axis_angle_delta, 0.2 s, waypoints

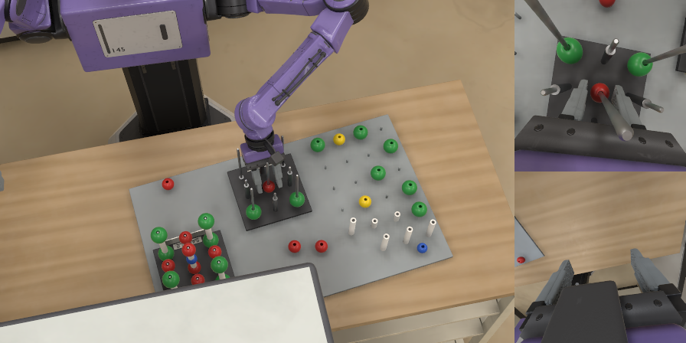R 528 -363 1089, 0 0 -100, 0 -100 0, 94. L 495 269 855, 42 7 -91, 17 -99 0, 40. Base. Camera 1349 202 2542, -47 2 -88, 13 99 -4

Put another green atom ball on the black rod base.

right position: 0.0 0.0 0.0
left position: 0.0 0.0 0.9
base: 0.0 0.0 0.0
